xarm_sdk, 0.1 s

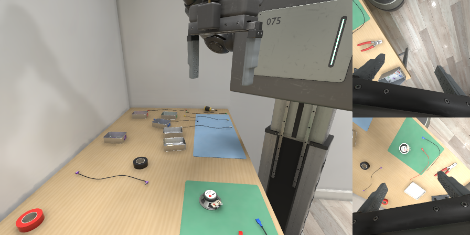R 383 -55 381, 0 0 -100, 0 100 0, 110. L 449 427 353, 0 0 -100, 0 100 0, 110. Base. Camera 681 148 433, -63 -69 -36, -73 68 -3
right.set_servo_cartesian([383.3, -54.9, 381.2, -180.0, 0.0, -180.0])
right.set_gripper_position(850)
left.set_servo_cartesian([449.3, 426.9, 353.0, -179.9, 0.0, 180.0])
left.set_gripper_position(850)
base.move(0.0, 0.0, 0.0)

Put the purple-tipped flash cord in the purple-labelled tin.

right.set_servo_cartesian([382.5, -55.8, 381.5, -180.0, 0.0, -180.0])
left.set_servo_cartesian([448.9, 426.0, 353.6, -180.0, 0.0, 180.0])
base.move(9.5, -0.4, -5.7)
